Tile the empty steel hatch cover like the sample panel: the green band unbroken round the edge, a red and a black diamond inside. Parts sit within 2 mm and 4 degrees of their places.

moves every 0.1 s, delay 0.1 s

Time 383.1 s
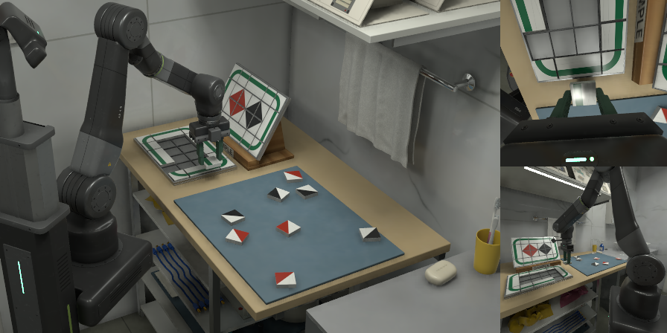C531 R473796753500600500588500548047e424674707

R451504518
R454507517500499500500
R461509514
R469511511500499501500
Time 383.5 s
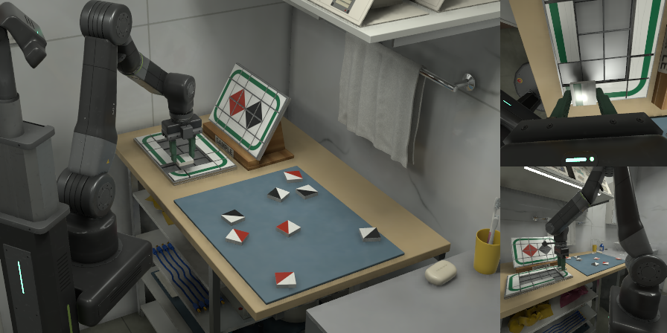C531 R451799761501600500587499549047e414673709

R480511507
R489511504
R496506501
hold
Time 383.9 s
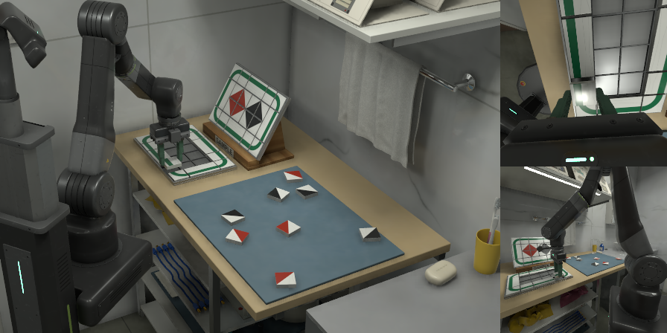C531 R445803763500600500587500549047e413674712

hold
hold
hold
R500500500
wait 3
R500502499
R500505499
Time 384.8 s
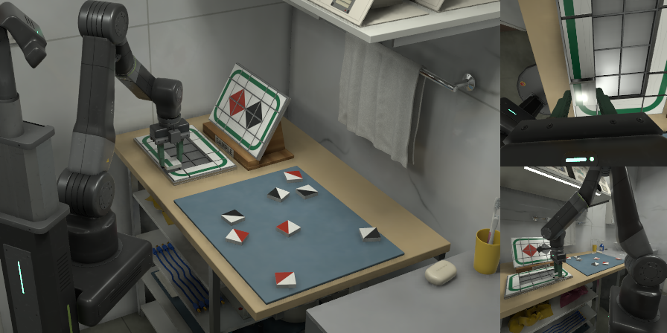C531 R445803763500600500587500549047e413674713

R500507500501499500500
R500506500
R500505499
R500504499
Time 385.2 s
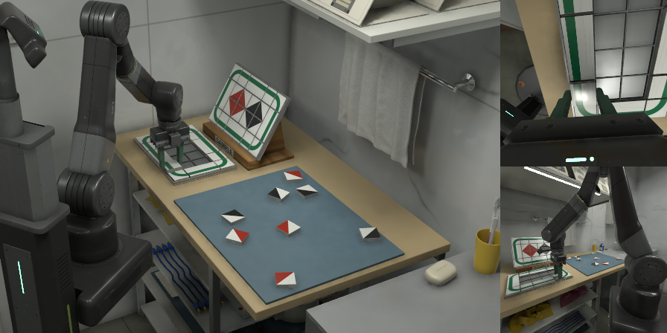C531 R445806763500600501587500550047e414675715

R500504499
hold
R500501500
hold
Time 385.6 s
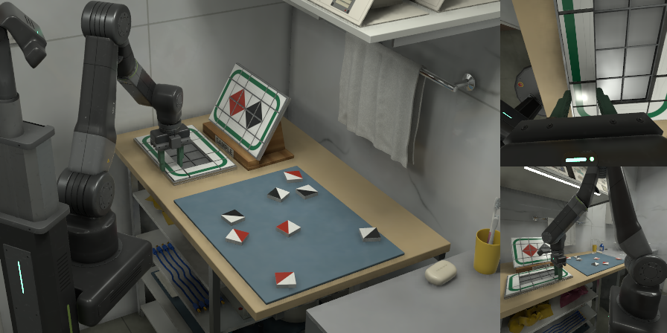C531 R445808763500600501587500550047e414676716

hold
hold
R500500499500500500511
hold
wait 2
